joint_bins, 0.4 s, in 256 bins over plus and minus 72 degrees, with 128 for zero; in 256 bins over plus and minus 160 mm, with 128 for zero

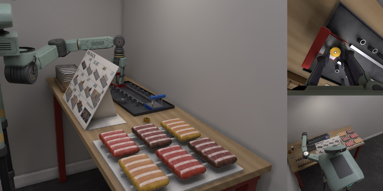R joints -61 99 85 80 82 97 -60, 778 202 37, 0 0 -100, 64 -77 0, 27. Torso joints 611. Base. Camera 220 -1286 505, 42 84 -34, 90 -43 5

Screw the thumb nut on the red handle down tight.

128 126 126 128 130 130 211 1 128 128 128 128
